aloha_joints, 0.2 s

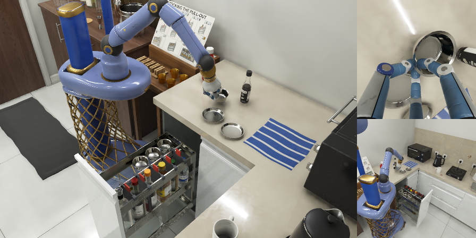R joints -12 43 -17 93 45 47 -42, 597 85 535, 12 34 -93, 97 14 18, 1, tips 0 -10 146, 8 5 147, -6 1 146. Torso joints 579. Base. Camera 980 -1163 1480, -33 69 -65, 90 43 1
[-0.208, 0.745, -0.295, 1.623, 0.783, 0.827, -0.727, 0.01, 0.000, -0.010, 0.146, 0.008, 0.005, 0.147, -0.006, 0.001, 0.146, 0.579, 0.000, 0.000, 0.000]

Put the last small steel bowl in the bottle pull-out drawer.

[-0.164, 0.675, -0.325, 1.701, 0.777, 0.857, -0.801, 0.00, 0.000, -0.002, 0.142, -0.005, -0.004, 0.139, 0.005, -0.001, 0.140, 0.579, 0.000, 0.000, 0.000]
